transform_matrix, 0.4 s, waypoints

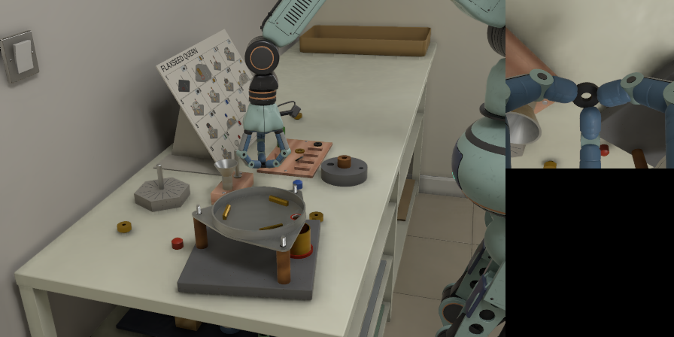R 509 216 99, 1 7 -100, -41 91 6, 17, tips 0 -20 133, 13 8 132, -13 8 132. Base. Camera 88 1356 647, 33 -85 -41, -94 -34 -5
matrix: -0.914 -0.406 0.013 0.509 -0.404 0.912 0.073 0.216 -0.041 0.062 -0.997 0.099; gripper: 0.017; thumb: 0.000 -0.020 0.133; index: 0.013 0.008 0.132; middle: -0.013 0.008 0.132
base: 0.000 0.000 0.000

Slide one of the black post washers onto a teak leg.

matrix: -0.992 -0.122 0.017 0.530 -0.120 0.987 0.104 0.303 -0.030 0.101 -0.994 0.124; gripper: 0.003; thumb: 0.000 -0.018 0.131; index: 0.008 0.006 0.129; middle: -0.009 0.006 0.129
